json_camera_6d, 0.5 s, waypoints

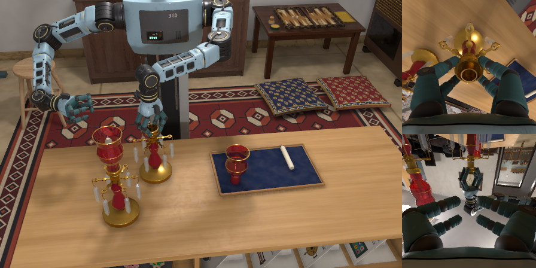R -409 -87 1487, 95 20 -23, 31 -59 74, 24, tips 19 -20 109, 19 20 109, -19 20 109, -19 -20 109. L -180 -19 1458, 0 78 63, 74 -42 53, 30, tips 20 23 130, 19 -24 131, -19 -22 131, -19 22 130. Base. Camera 1118, 1 -78 -62
{"right": {"position": [-0.409, -0.087, 1.487], "rotation": [-0.014, 0.779, 0.627, 0.308, -0.594, 0.744], "gripper": 0.024, "thumb": [0.019, -0.020, 0.109], "index": [0.019, 0.020, 0.109], "middle": [-0.019, 0.020, 0.109], "ring": [-0.019, -0.020, 0.109]}, "left": {"position": [-0.180, -0.019, 1.458], "rotation": [-0.673, -0.466, 0.574, 0.740, -0.420, 0.525], "gripper": 0.030, "thumb": [0.020, 0.023, 0.130], "index": [0.019, -0.024, 0.131], "middle": [-0.019, -0.022, 0.131], "ring": [-0.019, 0.022, 0.130]}, "base": [0.000, 0.000, 0.000]}

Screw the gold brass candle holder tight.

{"right": {"position": [-0.409, -0.087, 1.487], "rotation": [-0.013, 0.779, 0.627, 0.308, -0.593, 0.744], "gripper": 0.023, "thumb": [0.019, -0.019, 0.109], "index": [0.019, 0.020, 0.109], "middle": [-0.019, 0.020, 0.109], "ring": [-0.019, -0.019, 0.109]}, "left": {"position": [-0.181, -0.021, 1.457], "rotation": [-0.673, -0.467, 0.574, 0.740, -0.421, 0.524], "gripper": 0.038, "thumb": [0.020, 0.027, 0.131], "index": [0.019, -0.029, 0.131], "middle": [-0.019, -0.027, 0.131], "ring": [-0.019, 0.027, 0.131]}, "base": [0.000, 0.000, 0.000]}
